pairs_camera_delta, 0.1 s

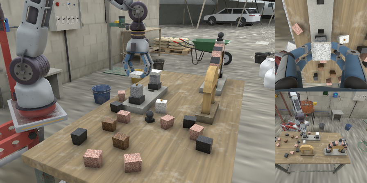R 1 -82 947, -1 93 36, 90 16 -41, 47, tips 18 -31 146, 18 32 146, -18 32 146, -18 -31 146. Base. Camera 423, 0 -94 -35

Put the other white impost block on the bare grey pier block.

position x=-2 y=+7 z=+0 rotation rx=-0.4 ry=+0.2 rz=-0.1 grip=-15 thumb thumb_x=+0 thumb_y=+32 thumb_z=-12 index index_x=+0 index_y=-44 index_z=-20 middle middle_x=+0 middle_y=-44 middle_z=-20 ring ring_x=+0 ring_y=+44 ring_z=-20 | base forward=+0 left=+0 turn_left=+0.0
